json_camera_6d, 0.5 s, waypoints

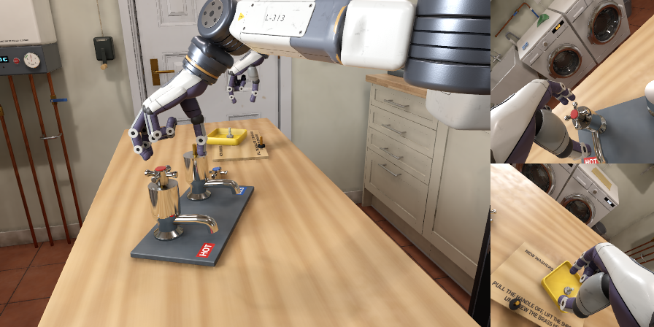R -6 -195 1139, 4 94 35, -99 8 -11, 25, tips 15 19 125, 15 74 125, 7 44 74, -10 41 66, -22 39 59. L -121 -24 647, 4 94 35, 100 -4 0, 77, tips 15 -1 125, 24 -93 126, 6 -93 125, -10 -41 66, -21 -39 60. Base. Camera 368, -4 -94 -35
{"right": {"position": [-0.006, -0.195, 1.139], "rotation": [0.126, 0.343, -0.931, -0.991, 0.080, -0.105], "gripper": 0.025, "thumb": [0.015, 0.019, 0.125], "index": [0.015, 0.074, 0.125], "middle": [0.007, 0.044, 0.074], "ring": [-0.010, 0.041, 0.066], "little": [-0.022, 0.039, 0.059]}, "left": {"position": [-0.121, -0.024, 0.647], "rotation": [-0.015, -0.352, 0.936, 0.999, -0.044, -0.001], "gripper": 0.077, "thumb": [0.015, -0.001, 0.125], "index": [0.024, -0.093, 0.126], "middle": [0.006, -0.093, 0.125], "ring": [-0.010, -0.041, 0.066], "little": [-0.021, -0.039, 0.060]}, "base": [0.000, 0.000, 0.000]}

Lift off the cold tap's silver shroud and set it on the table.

{"right": {"position": [-0.006, -0.195, 1.140], "rotation": [0.126, 0.342, -0.931, -0.991, 0.080, -0.105], "gripper": 0.025, "thumb": [0.015, 0.019, 0.125], "index": [0.015, 0.074, 0.126], "middle": [0.007, 0.044, 0.073], "ring": [-0.010, 0.041, 0.066], "little": [-0.021, 0.039, 0.059]}, "left": {"position": [-0.108, -0.062, 0.788], "rotation": [0.236, -0.356, 0.904, 0.971, 0.047, -0.235], "gripper": 0.077, "thumb": [0.015, -0.001, 0.125], "index": [0.024, -0.094, 0.126], "middle": [0.006, -0.094, 0.125], "ring": [-0.010, -0.041, 0.066], "little": [-0.021, -0.039, 0.060]}, "base": [0.000, 0.000, 0.000]}
